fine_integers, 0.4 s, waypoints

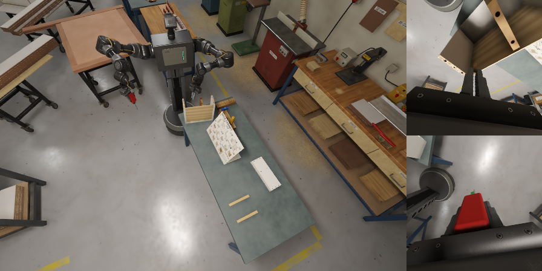R 505 -425 508, 0 0 -100, 72 -69 0, 42. L 474 87 342, 18 -29 -94, 86 51 0, 6. Base. Camera 1526 -146 1575, -45 15 -88, 26 96 4
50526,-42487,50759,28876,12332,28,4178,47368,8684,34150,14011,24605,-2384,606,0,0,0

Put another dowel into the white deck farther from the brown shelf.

50486,-42484,50881,28883,12333,39,3227,49556,-464,33262,11818,25561,-2053,13,-2,0,3
